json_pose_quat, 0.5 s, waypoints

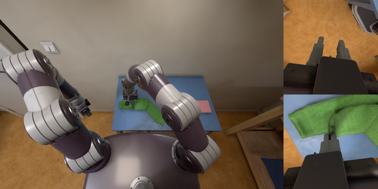R 423 75 879, -1 -2 -100, 4 -100 2, 3. L 324 357 916, 1 0 -100, -76 -65 -1, 33. Base. Head 0 58. Camera 12 3 1640, 53 0 -85, 0 -100 0
{"right": {"position": [0.423, 0.075, 0.879], "rotation": [0.008, 1.000, 0.019, -0.007], "gripper": 0.003}, "left": {"position": [0.324, 0.357, 0.916], "rotation": [0.001, -0.908, 0.418, -0.005], "gripper": 0.033}, "base": [0.000, 0.000, 0.000], "head": [0.000, 1.012]}

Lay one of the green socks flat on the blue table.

{"right": {"position": [0.440, 0.111, 0.837], "rotation": [0.003, 0.999, 0.054, -0.003], "gripper": 0.026}, "left": {"rotation": [0.002, -0.909, 0.417, -0.004]}}
